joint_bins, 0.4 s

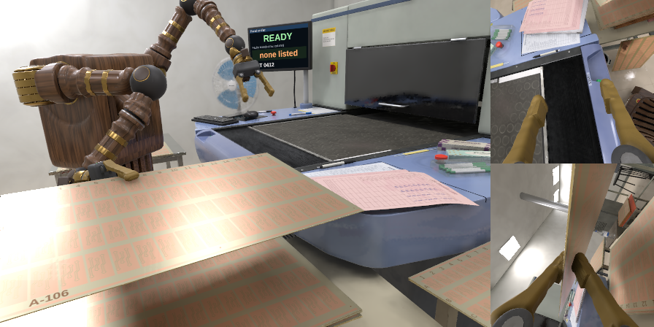R joints 94 -18 -35 126 32 110 -42, 467 -390 252, 96 -22 18, 18 -4 -98, 2. L joints 156 23 13 115 -10 -11 -40, 523 183 361, 52 -37 -77, -66 -74 -9, 81. Torso joints 371. Camera 956 -892 474, -40 87 -29, 91 40 -6

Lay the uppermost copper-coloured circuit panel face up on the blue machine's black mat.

155 125 161 129 102 136 90 0 115 135 130 150 102 195 99 197 128
